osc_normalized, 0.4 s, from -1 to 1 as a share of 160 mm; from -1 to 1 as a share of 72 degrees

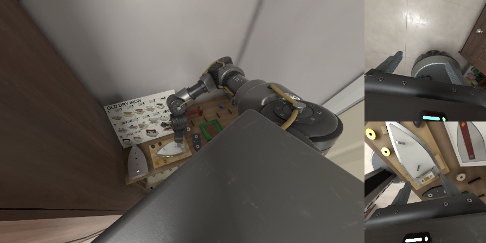R 391 -262 909, 0 0 -100, 76 -65 0, 74. L -57 452 569, 0 0 -100, 93 -36 0, 110. Base. Head -40 55. Camera 106 -46 1608, 44 -37 -82, -64 -77 0

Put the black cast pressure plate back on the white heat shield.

[-0.095, -0.423, -0.002, 0.001, 0.000, -0.534, -0.35, 0.000, 0.000, 0.000, 0.000, 0.000, 0.000, -1.00, 0.000, 0.000, 0.000, 0.000, 0.000]
